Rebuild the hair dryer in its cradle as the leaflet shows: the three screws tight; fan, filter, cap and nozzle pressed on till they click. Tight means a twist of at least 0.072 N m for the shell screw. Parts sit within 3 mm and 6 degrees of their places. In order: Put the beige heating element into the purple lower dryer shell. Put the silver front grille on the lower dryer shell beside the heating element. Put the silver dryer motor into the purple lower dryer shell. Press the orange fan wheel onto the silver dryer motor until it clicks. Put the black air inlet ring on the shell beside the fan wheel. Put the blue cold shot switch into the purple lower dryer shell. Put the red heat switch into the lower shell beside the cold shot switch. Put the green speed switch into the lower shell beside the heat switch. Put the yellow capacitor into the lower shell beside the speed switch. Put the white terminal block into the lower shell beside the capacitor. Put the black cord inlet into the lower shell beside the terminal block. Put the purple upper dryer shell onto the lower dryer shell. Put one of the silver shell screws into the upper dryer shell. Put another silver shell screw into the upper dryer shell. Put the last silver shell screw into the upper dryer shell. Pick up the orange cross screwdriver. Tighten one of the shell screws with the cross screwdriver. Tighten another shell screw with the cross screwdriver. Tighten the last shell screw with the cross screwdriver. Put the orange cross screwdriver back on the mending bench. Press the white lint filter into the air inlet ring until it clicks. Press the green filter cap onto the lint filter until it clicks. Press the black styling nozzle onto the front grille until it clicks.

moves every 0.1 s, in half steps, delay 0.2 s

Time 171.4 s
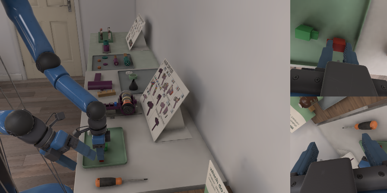C530 R453645406568572510428565524094e347620441 L455690462500600500511500401025e398602510

L501464502
L499450520
L499444543
L499448569
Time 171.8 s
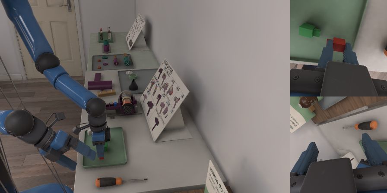C530 R453645406568572510428565524094e347620441 L455683464501600500511500401025e395605513

L500458590
L502470600
L503478602
L501484604
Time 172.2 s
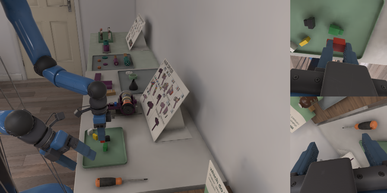C530 R453645406569572510428565524094e347620441 L455674481501600500511500401025e388612525

L502486606503498501500
L502490606
L500492605
L500494605500500500500
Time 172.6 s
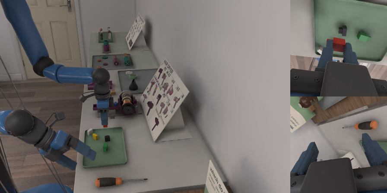C530 R453645406569572510428565524094e347620441 L456670504500600500512500401025e382616535

L502494606
L502494606
L501494604
L501494604502498499500
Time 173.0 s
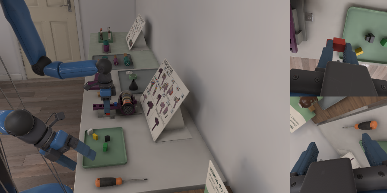C530 R453645406569572510428565524094e347620441 L456669528500600499512499401025e377618542

L501496604
L501506598
L501522587
L503534559
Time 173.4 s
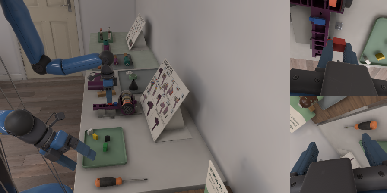C530 R453645406569572510428565524094e347620441 L456669550500600499512499401025e376618547

L502538523
L500528504
L499512498
hold
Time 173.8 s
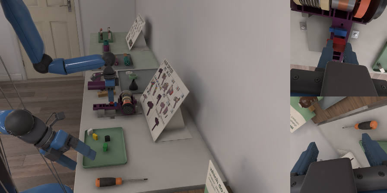C530 R453645406568572510428565524094e347620441 L456676558500600500512500401025e376618548

hold
hold
hold
hold
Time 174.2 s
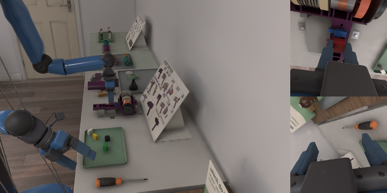C530 R453645406568572510428565524094e347620441 L456676558500600500512500401025e376618548

hold
hold
hold
hold
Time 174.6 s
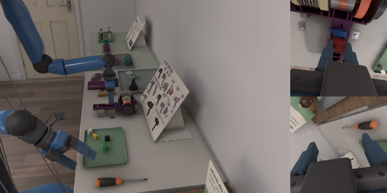C530 R453645406568572510428565524094e347620441 L456676558500600500512500401025e376618548

hold
hold
hold
hold
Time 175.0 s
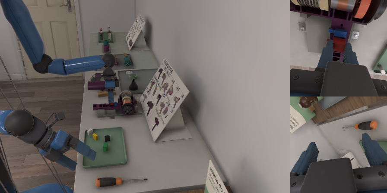C530 R453645406568572510428565524094e347620441 L456676558500600500512500401025e376618548

hold
hold
hold
hold
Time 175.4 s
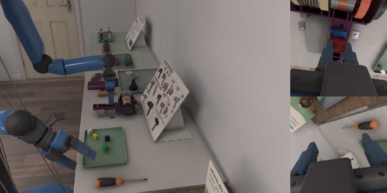C530 R453645406568572510428565524094e347620441 L456676558500600500512500401025e376618548

hold
hold
hold
hold
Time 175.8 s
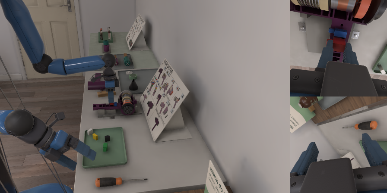C530 R453645406568572510428565524094e347620441 L456676558500600500512500401025e376618548

hold
hold
hold
hold
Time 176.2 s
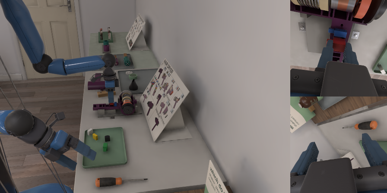C530 R453645406568572510428565524094e347620441 L456676558500600500512500401025e376618548

hold
hold
hold
hold
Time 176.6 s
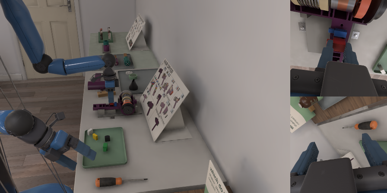C530 R453645406568572510428565524094e347620441 L456676558500600500512500401025e376618548

hold
hold
hold
hold
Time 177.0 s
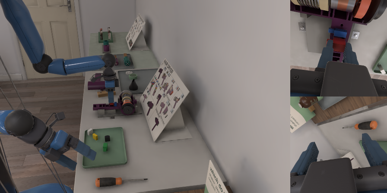C530 R453645406568572510428565524094e347620441 L456676558500600500512500401025e376618548

hold
hold
hold
hold
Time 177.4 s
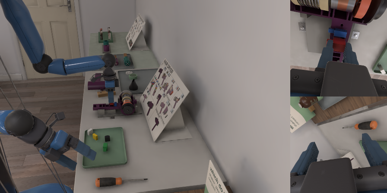C530 R453645406568572510428565524094e347620441 L456676558500600500512500401025e376618548

hold
hold
L498502501
L498506501
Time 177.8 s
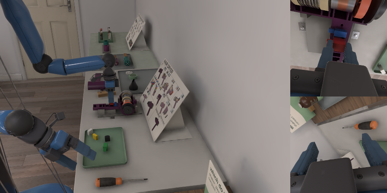C530 R453645406568572510428565524094e347620441 L456676558500600500512500401025e376618548

L500510500
L500510500
L500510500
L500510500
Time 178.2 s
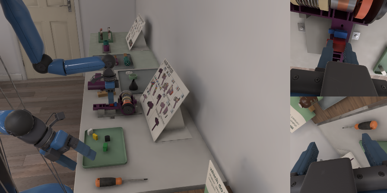C530 R453645406568572510428565524094e347620441 L456678558500600500512500401025e376618548

L500510500
L500508500
L500508500
L500508500
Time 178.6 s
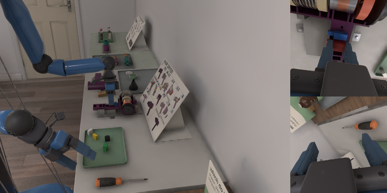C530 R453645406568572510428565524094e347620441 L456680558500600500512500401025e376618548

L500506500
hold
hold
hold
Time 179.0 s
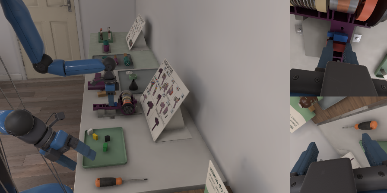C530 R453645406569572510428565524094e347620441 L456681558500600500512500401025e377618548

hold
hold
L498500501500500500514
L498500501500500500513
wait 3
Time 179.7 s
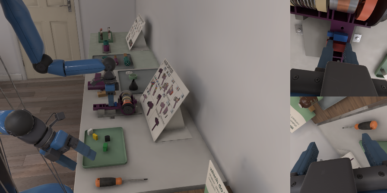C530 R453645406568572510428565524094e347620441 L456681558500600500512500401025e376618548

L500500500
hold
L501480497
L500458494500504500500
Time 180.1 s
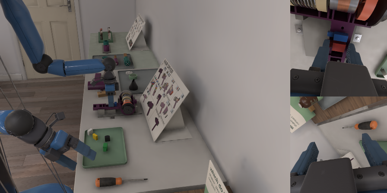C530 R453645406568572510428565524094e347620441 L456682558500600500512500401038e376618548

L501458470500536500500
L500472440500574500500
L502486422500594500500
L501494414500600500500
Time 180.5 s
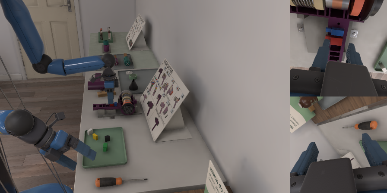C530 R453645406568572510428565524094e347620441 L456674553500600500493500400038e376618547

L501500414500602500500
L502506416500604500500
L502508416498604501500
L501508414498602501500
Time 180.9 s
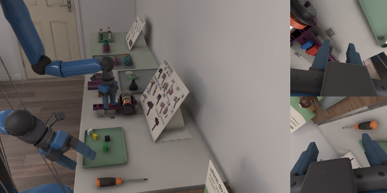C530 R453645406568572510428565524094e347620441 L456674534500600501426501433038e377618543

L502508416500602500500
L501510414500604500500
L501512414498604501500
L502512416498602501500
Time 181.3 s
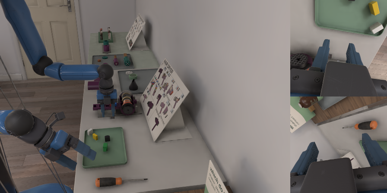C530 R453645406568572510428565524094e347620441 L457676515500600501400500506038e381616538

L502514416497602499500
L499516415497602499500
L501520418499598498500
L501522425499594498500
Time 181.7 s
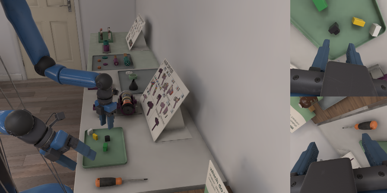C530 R453645406568572510428565524094e347620441 L457679496500600500434500575038e387614530

L500518440498574501500
L501512457498552501500
L500506478500528500500
L500502494
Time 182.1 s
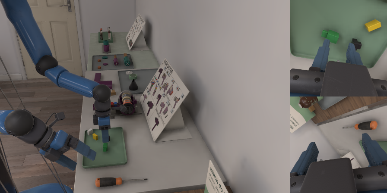C530 R453645406568572510428565524094e347620441 L458683481499600500491499600038e392610523

hold
hold
hold
L500500500
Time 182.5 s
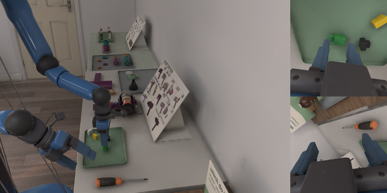C530 R453645406568572510428565524094e347620441 L458684479500600501499499600038e392609522

hold
hold
hold
hold
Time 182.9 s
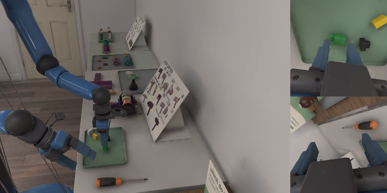C530 R453645406568572510428565524094e347620441 L458684479500600501499499600038e392609522

hold
hold
hold
hold
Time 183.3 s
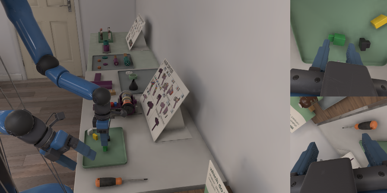C530 R453645406568572510428565524094e347620441 L458684479500600501499499600038e392609522

hold
hold
hold
hold
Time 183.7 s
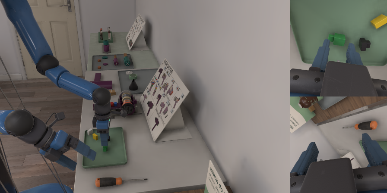C530 R453645406568572510428565524094e347620441 L458684479500600501499499600038e392609522

hold
hold
hold
hold
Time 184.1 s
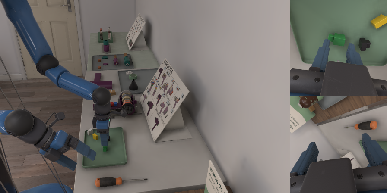C530 R453645406568572510428565524094e347620441 L458684479500600501499499600038e392609522

hold
hold
hold
hold
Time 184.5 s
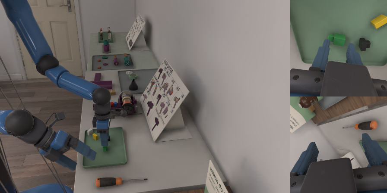C530 R453645406568572510428565524094e347620441 L458684479500600501499499600038e392609522

hold
hold
hold
hold
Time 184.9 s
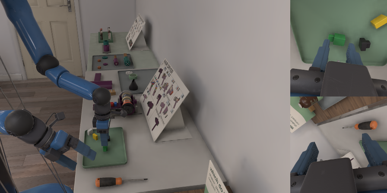C530 R453645406568572510428565524094e347620441 L458684479500600501499499600038e392609522

hold
hold
hold
hold
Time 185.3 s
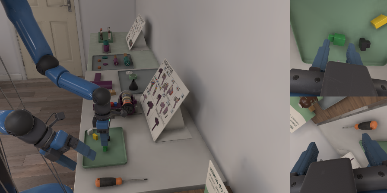C530 R453645406568572510428565524094e347620441 L458684479500600501499499600038e392609522

hold
hold
hold
hold
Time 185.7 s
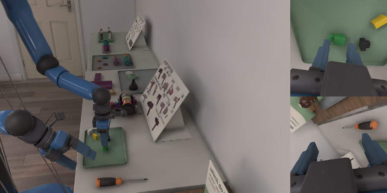C530 R453645406568572510428565524094e347620441 L458684479500600501499499600038e392609522

hold
hold
hold
hold
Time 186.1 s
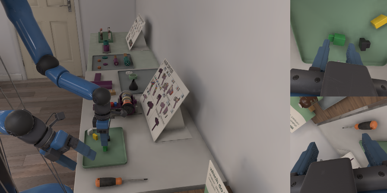C530 R453645406568572510428565524094e347620441 L458684479500600501499499600038e392609522

hold
hold
hold
hold
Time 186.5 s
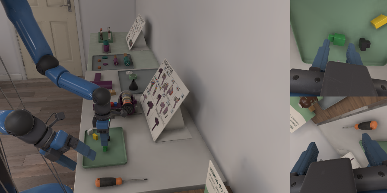C530 R453645406568572510428565524094e347620441 L458684479500600501499499600038e392609522

hold
hold
hold
hold
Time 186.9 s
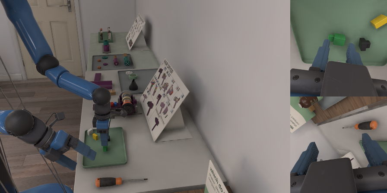C530 R453645406568572510428565524094e347620441 L458684479500600501499499600038e392609522

hold
hold
hold
hold
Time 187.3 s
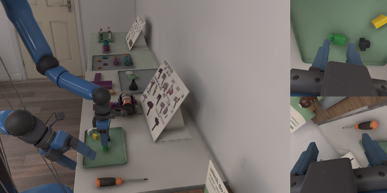C530 R453645406568572510428565524094e347620441 L458684479500600501499499600038e392609522

hold
hold
hold
hold
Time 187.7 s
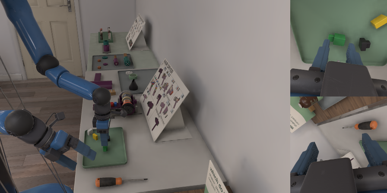C530 R453645406568572510428565524094e347620441 L458684479500600501499499600038e392609522

hold
hold
hold
hold
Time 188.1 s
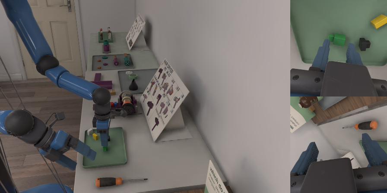C530 R453645406568572510428565524094e347620441 L458684479500600501499499600038e392609522

hold
hold
hold
hold
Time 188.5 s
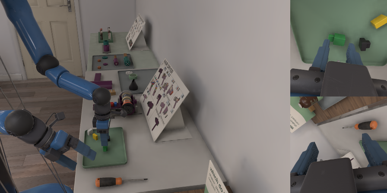C530 R453645406568572510428565524094e347620441 L458684479500600501499499600038e392609522

hold
hold
hold
L501514502500502500500
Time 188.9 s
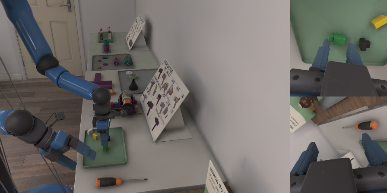C530 R453645406568572510428565524094e347620441 L458684479500600501499499600038e392609522

L501528504
L501528502499502498500
L500520500
L498510501
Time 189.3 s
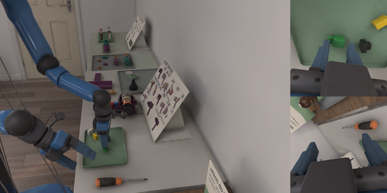C530 R453645406568572510428565524094e347620441 L458688480500600501500499600038e393609522

hold
hold
hold
L500500500
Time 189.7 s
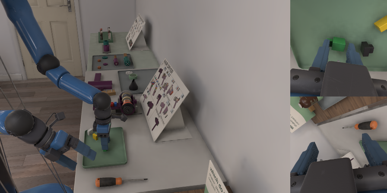C530 R453645406568572510428565524094e347620441 L458690480500600500500500600038e393609522

hold
hold
hold
hold
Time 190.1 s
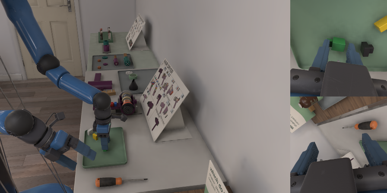C530 R453645406568572510428565524094e347620441 L458690480500600500500500600038e393609522

hold
hold
hold
hold
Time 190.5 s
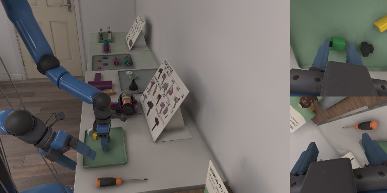C530 R453645406568572510428565524094e347620441 L458690480500600500500500600038e393609522

hold
hold
hold
hold
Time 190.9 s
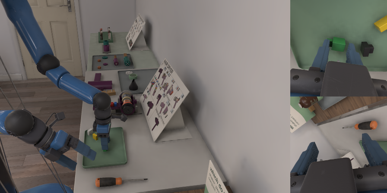C530 R453645406568572510428565524094e347620441 L458690480500600500500500600038e393609522

hold
L500500500500500500462
hold
hold
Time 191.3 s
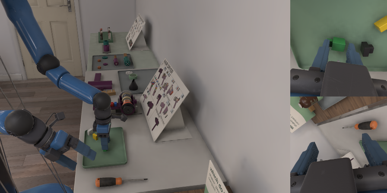C530 R453645406568572510428565524094e347620441 L458690480500600500500500600038e393609522

hold
hold
hold
L498488501
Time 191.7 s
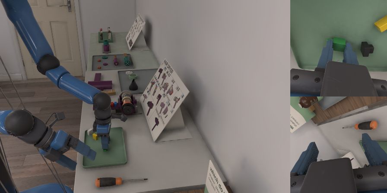C530 R453645406568572510428565524094e347620441 L458690480500600500500500600025e393609522

L499466503500498500500
L499450515500482500500
L497442537500456500500
L492444559501430502500
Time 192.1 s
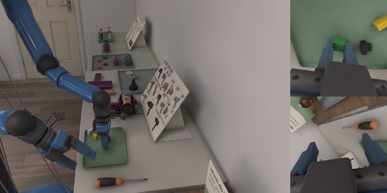C530 R453645406568572510428565524094e347620441 L458685480501600500498500600025e391610524

L492454574501410502500
L493468582501402502500
L492478585501398502500
L491484583500398500500
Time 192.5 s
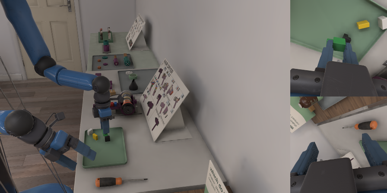C530 R453645406569572510428565524094e347620441 L456674494500600500445500583025e385615532

L493488582502400499500
L493490582501400502500
L491490583501400502500
L491492583501400502500
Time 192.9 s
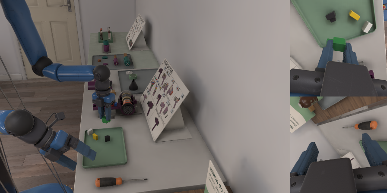C530 R453645406568572510428565524094e347620441 L455671512500600500402500521025e378617539

L493494582500400500500
L490496581502400499500
L492494580503400501500
L493494582501400502500
